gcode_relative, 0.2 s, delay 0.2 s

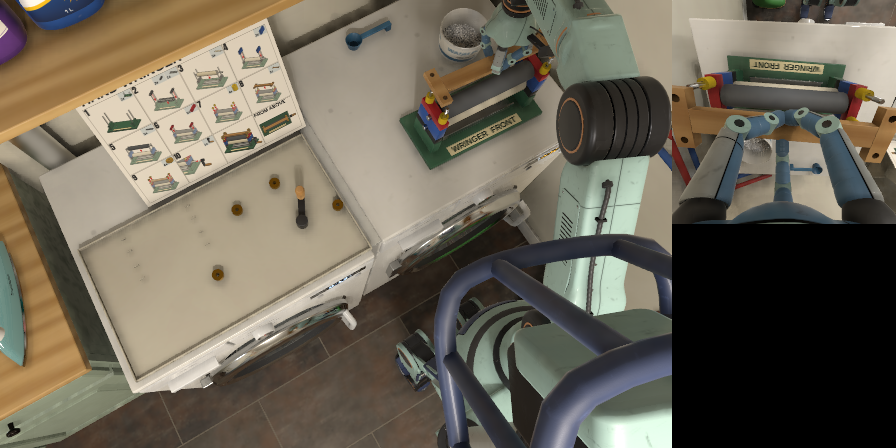R 478 -248 231, -15 -1 -99, 47 88 -8, 17, tips 0 -5 144, 5 3 144, -34 17 145. Base. Camera 125 349 1125, 25 -15 -96, -51 -86 0

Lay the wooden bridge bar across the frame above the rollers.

G91 G1 X-1.2 Y-0.2 Z-3.6 A0.1 B0.3 C0.0 S13.7
